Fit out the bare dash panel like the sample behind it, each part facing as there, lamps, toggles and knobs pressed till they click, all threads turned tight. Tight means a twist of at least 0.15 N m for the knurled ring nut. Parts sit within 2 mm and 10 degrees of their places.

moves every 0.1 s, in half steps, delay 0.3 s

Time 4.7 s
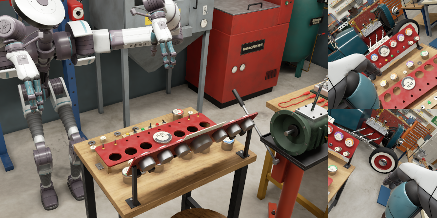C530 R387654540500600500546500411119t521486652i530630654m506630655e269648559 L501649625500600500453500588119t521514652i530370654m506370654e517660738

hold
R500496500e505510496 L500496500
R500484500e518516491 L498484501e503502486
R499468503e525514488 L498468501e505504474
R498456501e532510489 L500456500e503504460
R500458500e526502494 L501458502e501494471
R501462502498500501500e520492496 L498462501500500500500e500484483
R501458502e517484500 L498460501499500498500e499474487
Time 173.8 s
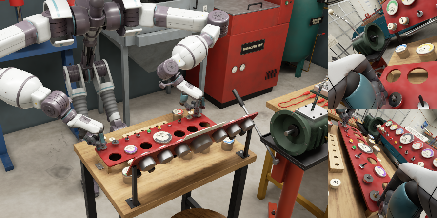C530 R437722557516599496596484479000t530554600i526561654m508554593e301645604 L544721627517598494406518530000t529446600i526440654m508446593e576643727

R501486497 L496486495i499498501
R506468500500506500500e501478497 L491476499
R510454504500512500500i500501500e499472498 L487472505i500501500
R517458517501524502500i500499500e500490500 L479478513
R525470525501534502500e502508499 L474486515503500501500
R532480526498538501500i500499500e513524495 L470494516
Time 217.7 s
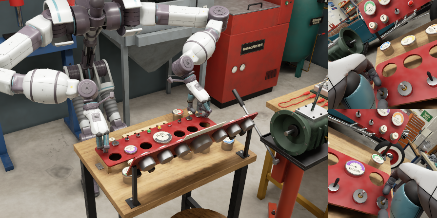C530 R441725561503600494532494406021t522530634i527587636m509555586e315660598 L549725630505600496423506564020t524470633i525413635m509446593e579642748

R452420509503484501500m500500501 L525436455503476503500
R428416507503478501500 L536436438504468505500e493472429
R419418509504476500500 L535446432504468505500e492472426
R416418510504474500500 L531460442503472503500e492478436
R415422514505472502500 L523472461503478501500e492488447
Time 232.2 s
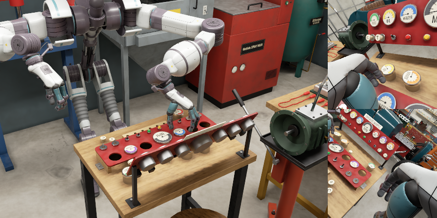C530 R397676568501600500573499432035t521530653i533586655m509586654e272638630 L526716591498597478402502520066t521485653i534399655m509397654e566644699

L536498481505572496500e520486555
L535498480504572494500e515488543
L533498480502574495500e511488532
L532502483502572495500e508488525
L533500480500570494500e503478512
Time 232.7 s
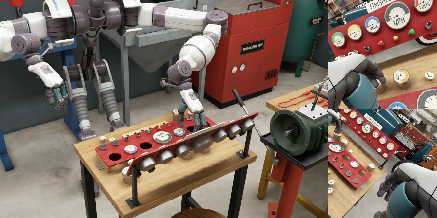C530 R397675569501600500573499432035t521530653i533586655m509586654e272638630 L535714586491599490439502579065t521485653i534399655m509398655e573637715

L531500481500564494500e498476501
L528504484500556494500
L526502483498554494500
L526508483498554494500
L527504481498552494500e497544486
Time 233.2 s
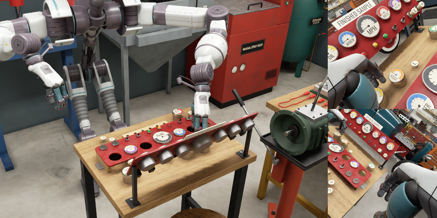C530 R397675569501600499573499432035t521530653i533586655m509586654e272637630 L543715582494600497493502600065t521485653i534399655m509398655e574633718

L525510481498550494500e494568481
L527516481498546494500e490570474
L521514483499536496500e488544475
hold
hold
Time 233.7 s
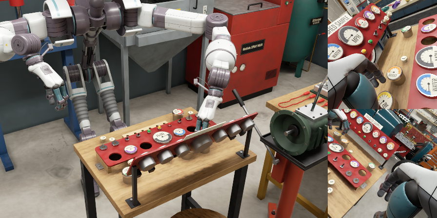C530 R397676569501600500573499432035t521530653i533586655m509586654e272638630 L549717579497600498534503594065t521485653i534399655m509398654e573642714

L500498500
hold
hold
hold
hold
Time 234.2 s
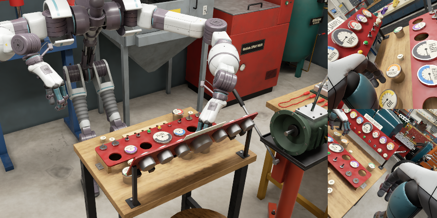C530 R397675569501600500573499432035t521530653i533586655m509586654e272638630 L551718577498600498545503589065t521485653i534399655m509398654e571648711

L501510502499500498500
L501520504
L501528504501502497500
L503528501
L500524500
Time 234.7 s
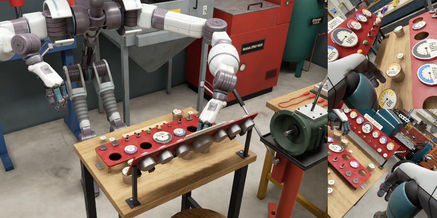C530 R397676569501600500573499432035t521530653i533586655m509586654e272638630 L551719577499600497545503589065t521485653i534399655m509398655e571648711

L500518500
hold
hold
hold
hold
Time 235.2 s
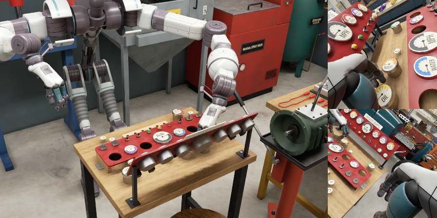C530 R397676568501600500573499432035t521530653i533586655m509586654e272638630 L551725577500600498546502589065t521485653i534399655m509398655e571651710

Lt500499500i500502500m500502500
Lt500495500i500505500m500505500
Lt500492500i500508500m500508500
Lt500489500i500510500m500510500
Lt500489500i500511500m500511500
Lt500499500i499502500m500501500
Lt501492499i499503499m500502499
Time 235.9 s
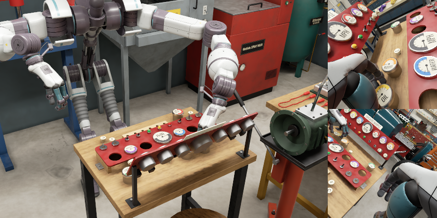C530 R397676569501600500573499432035t521530653i533586655m509586654e272638630 L551725577500600498546502589052t522479653i534406655m509406655e571651710

L500502500t501485497i499505498m500504497
L500498500t501483497i499508498m500507497
L500480500t501482497i499511498m500509498
L499458503498498501500
L490436517498486501500t502483497e514454531
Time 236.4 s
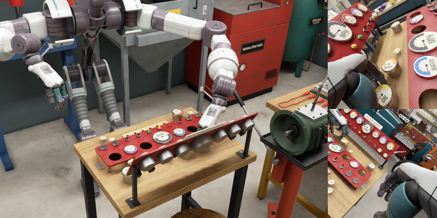C530 R397676569501600500573499432035t521530653i533586655m509586654e272638630 L551725577500600498546502589050t521478653i534407655m509406654e571651710

L483432537500472500500
L476442553500460500500
L470466564503452501500
L467482567501450502500e517482569
L465490570501446502500e514504561
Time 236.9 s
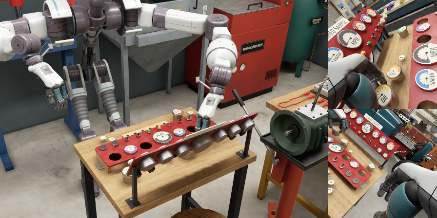C530 R397676568501600500573499432035t521530653i533586655m509586654e272638630 L549713582500600497534502594050t521478653i534407655m509407655e573643716

L468498566500446500500
L474506553500456500500
L483504533500470500500
L491508516
hold
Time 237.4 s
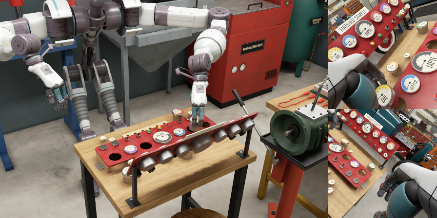C530 R397676569501600500573499432035t521530653i533586655m509586654e272639630 L541710599501600497488503599050t521478653i534408655m509407654e578639732

hold
hold
hold
L500498500500498500500
L499502498502494499500
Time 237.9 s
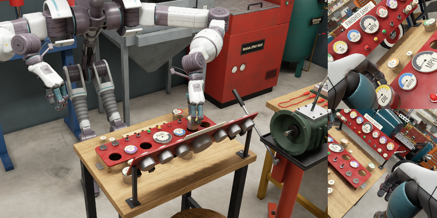C530 R397676568501600500573499432035t521530653i533586655m509586654e272638630 L540711602501600498479502598050t521478653i534408655m509407654e578640735

L499506498504492499500
L499510498502494499500
L500510500
L501510502
L501510502
L500510500
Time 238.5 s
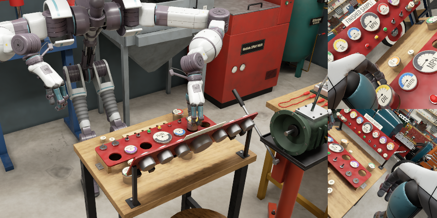C530 R397676568501600500573499432035t521530653i533586655m509586654e272638630 L540712602502600499475501597050t521478653i534408655m509407654e578640733

L499510498
L500512500
L500512500
L498510501
L498510501e499500498
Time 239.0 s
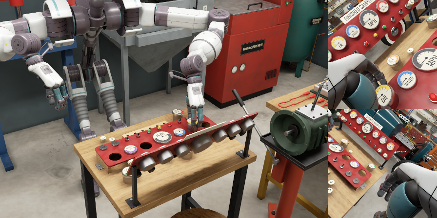C530 R397676568501600500573499432035t521530653i533586655m509586654e272638630 L540715602502600499475501597050t521478653i534408655m509407655e578642733

L500510500e499498498
L500512500e499500498
L498512501
L498510501
L500510500
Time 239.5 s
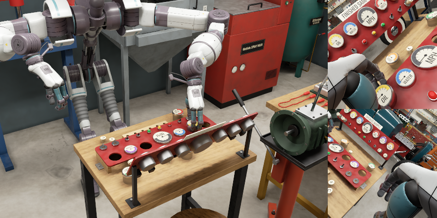C530 R397676568501600500573499432035t521530653i533586655m509586654e272638630 L540718602502600499475501597050t521478653i534408655m509407655e577643732

L501510502
hold
hold
L500502500t502489498i499506499m500506498
Lt500497500i500502500m500501500
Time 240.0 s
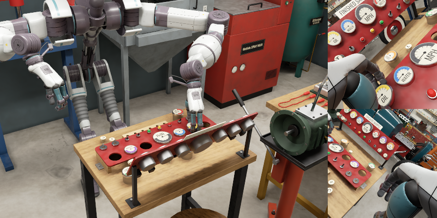C530 R397676568501600500573499432035t521530653i533586655m509586654e272638630 L540721602502600499475501597050t521478653i534407655m509407655e577644732

Lt500501500i500499500m500499500
hold
Lt500501500i500499500m500499500
Lt500501500i500499500
Lt500504500i500497500m500497500
Lt500508500i500493500m500494500
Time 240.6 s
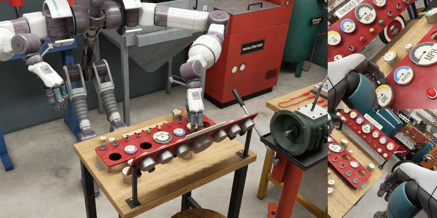C530 R397676569501600500573499432035t521530653i533586655m509586654e272638630 L540721602502600499475501597053t521479653i535406655m509405655e577644732

Lt500509500i499494500
Lt500508500
hold
hold
Lt500501500
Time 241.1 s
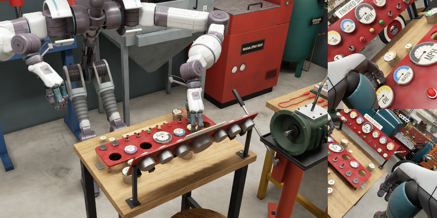C530 R397676569501600500573499432035t521530653i533586655m509586654e272638630 L540721602502600499475501597066t521486653i534399655m509400655e577644732

Lt501500500
L500494500t501499500
L499474503500502500500t501498500
L495454515500512500500t500497500
L483448543500538500500
L474456571498560501500e510470578
L471472583499570503500t500499500e507476583
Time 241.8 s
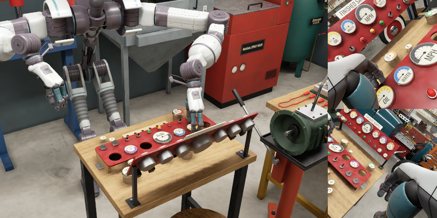C530 R397676568501600500573499432035t521530653i533586655m509586654e272638630 L539718602502600499476501597068t522488653i534399655m509399655e578642734

L471484583500570504500
L472496580500570504500
L469508579501570504500
L471516578501568502500
L470524577501568504500
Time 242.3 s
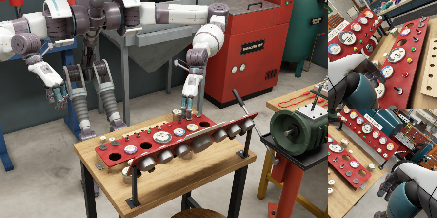C530 R397675569501600499573499432035t521530653i533586655m509586654e272638630 L533710619501600498523502597066t522486653i534399655m509399655e579638750

L476534564501554504500
L486538540501534504500e499510503
L492532518503516501500
L498514505
hold
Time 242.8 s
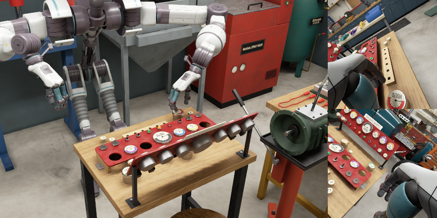C530 R397675569501600500573499432035t521530653i533586655m509586654e272638630 L526715639499600497575503567066t522486653i534399655m509399655e579642761

hold
hold
L499510498
L497522499500502500500
L497530499
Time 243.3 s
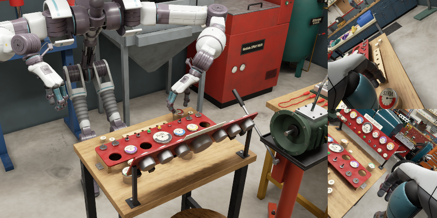C530 R397676569501600500573499432035t521530653i533586655m509586654e272638630 L525718640499600498577502563066t522486653i534399655m509399655e579642760

L498530501
L500524500
L500516500
hold
hold
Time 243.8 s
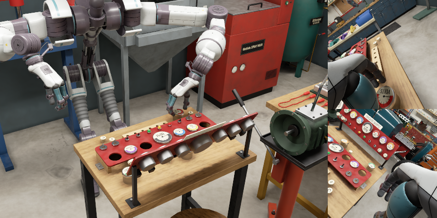C530 R397676568501600500573499432035t521530653i533586655m509586654e272638630 L525724640498600498578502563066t522486653i534399655m509399655e579645759

hold
Lt500498500i500502500m500502500
Lt500494500i500505500m500506500
Lt499491500i500508500m500509500
Lt499490500i500510500m500510500
Lt500490500i500511500
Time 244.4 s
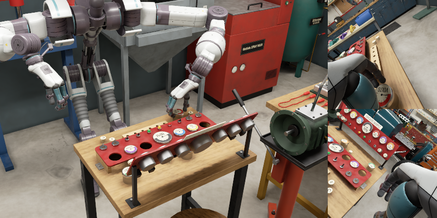C530 R397676569501600500573499432035t521530653i533586655m509586654e272638630 L525725640499600498578502563064t522485653i534400655m509400655e579645759

Lt500501500i500501500m500501499
L500502500t501494499i499501499m500503498
Lt501487498i499504499m499506498
L500498500t501483497i499507498m499508498
L500476500
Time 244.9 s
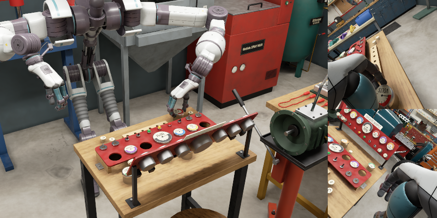C530 R397676569501600500573499432035t521530653i533586655m509586654e272638630 L525725640499600498578502563052t521480653i534407655m509407655e579645759

L499450496500502500500t501483498i499509499m500510498
L488430475500510500500e501478471
L474422450500522500500e502476435
L460434421500534500500e499484395
L453454405500540500500e491492366
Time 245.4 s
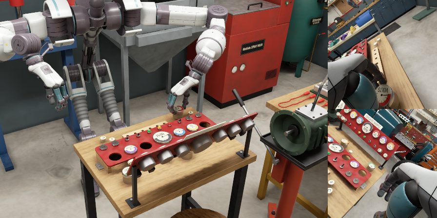C530 R397676569501600500573499432035t521530653i533586655m509586654e272638630 L525719640498600498579502562049t522478653i533408654m509408655e579644759

L448472396500544500500e482498352
L445478395500546500500e471500346
L443480396499546498500e460502346
L444492398499544498500e449508346
L445494395499544498500e438508350
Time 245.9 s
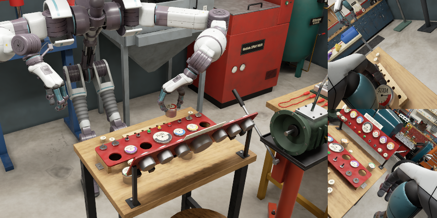C530 R397675568501600500573499432035t521530653i533586655m509586654e272638630 L512705615498600498596503529049t522478653i533408655m509408655e576640724

L444498393500546500500e425508351
L444504393500546500500e412510354
L445508395499546498500e399510361
L448514402497542497500e395510372
L453522415499538496500e395512389
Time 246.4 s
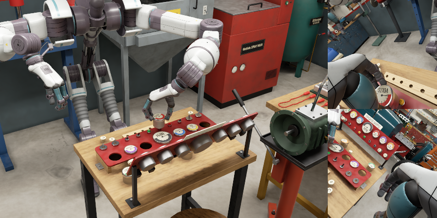C530 R397676569500600500573500432035t521530653i533586655m509586654e272639629 L497704588497600500599503488049t522478653i533408655m509408655e558643686

L467530438499528498500e416514419
L482528460499516498500t500483497m500508498
L495520483499506496500
L500506496
L503498501497500499500
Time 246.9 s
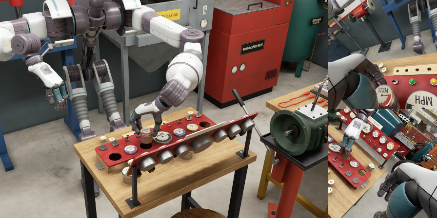C530 R397676568501600500573499432035t521530653i533586655m509586654e272639630 L487710569497600501592503460049t521478653i533408655m509408655e535647661

hold
L500500500
hold
hold
hold
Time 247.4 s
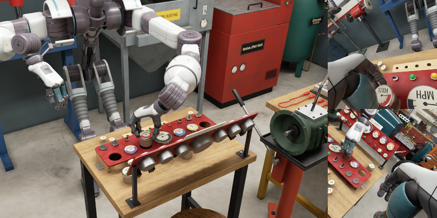C530 R397675569501600500573499432035t521530653i533586655m509586654e272638630 L487711569498600500591502459049t521478653i533408655m509408655e534647660

L500500500501500497500
L500502500500498496500
L499504498500498496500
L500508500
L500510500
L500512500
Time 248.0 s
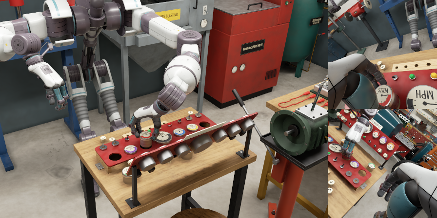C530 R397676569501600500573499432035t521530653i533586655m509586654e272638630 L487711569499600500591501459049t521478653i533408655m509408655e534647660

L500510500
L500510500
L500512500
L500512500
L500512500
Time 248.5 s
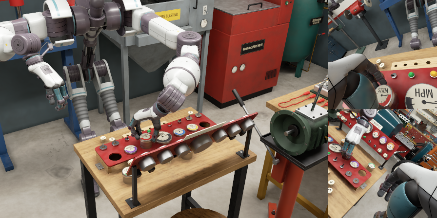C530 R397676569501600500573499432035t521530653i533586655m509586654e272638630 L487714568500600500592500460049t521478653i533408655m509408655e534648660

L500510500
L500512500
L500510500
L500510500e497498499
L500510500
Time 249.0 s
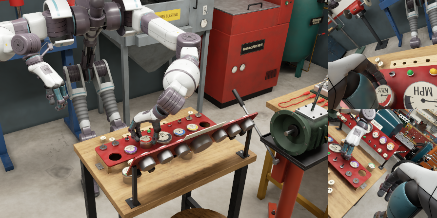C530 R397676569501600500573499432035t521530653i533586655m509586654e272638630 L487717568500600500592500460049t521478653i533408655m509408655e533650660

L500510500
L501514502
L500508500
hold
hold
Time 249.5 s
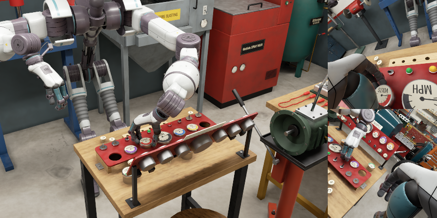C530 R397676569501600500573499432035t521530653i533586655m509586654e272638630 L487720569500600500592500460049t521478653i533408655m509408655e533651660

Lt500491499i500504499m500504499
Lt500499500i500500501m500501500
Lt500501500i500499500m500499500
hold
Lt500501500i500499500m500499500
Li500498500m500498500
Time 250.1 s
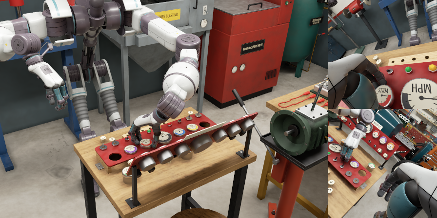C530 R397676569501600500573499432035t521530653i533586655m509586654e272638630 L487721569500600500592500460052t521480654i534407655m509407655e533652660

Lt500504500i500494500m500494500
Lt500506500i500490500m500491500
Lt501504500i500491500m500492500
Li500496500m500494500
Li500501500
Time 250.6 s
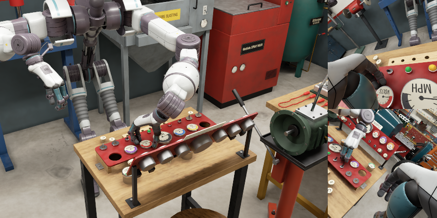C530 R397676569501600500573499432035t521530653i533586655m509586654e272638630 L487721569500600500592500460061t521483653i534401655m509402655e533652660

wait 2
Lm501500500
L498490501
L496472501500502500500m500501500
L481456507500510500500m500502500
L455450518500520500500e495470493
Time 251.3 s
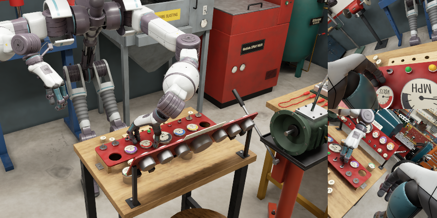C530 R397676569501600500573499432035t521530653i533586655m509586654e272638630 L487721569500600500592500460067t521485653i534399655m509396655e533652660

L435452526500528500500e489470489
L431456527500530500500e483474485
L443466525500526500500e484482487
L456476520501520502500e487488490
L473488513501512502500
